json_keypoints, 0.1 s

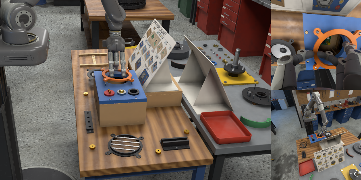R 486 177 970, 0 -13 -99, 1 -99 13, 7, tips 0 -17 160, 30 95 176, 0 13 161, -30 95 177. Base. Camera 293 -1406 1694, 17 87 -47, 99 -17 5
{"arm": {"points": [485.8, 192.4, 1088.8, 485.3, 189.8, 968.1, 485.7, 163.4, 971.6], "thumb": [0.0, -17.0, 159.7], "index": [30.3, 94.6, 176.5], "middle": [0.0, 12.9, 161.3], "ring": [-30.3, 94.8, 176.5]}, "base": [0.0, 0.0, 0.000]}

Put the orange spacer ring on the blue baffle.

{"arm": {"points": [486.0, 192.8, 1076.7, 485.7, 186.6, 956.4, 485.9, 166.8, 959.1], "thumb": [0.0, -0.3, 149.5], "index": [30.3, 94.5, 176.5], "middle": [0.0, -17.2, 136.1], "ring": [-30.3, 94.7, 176.6]}}
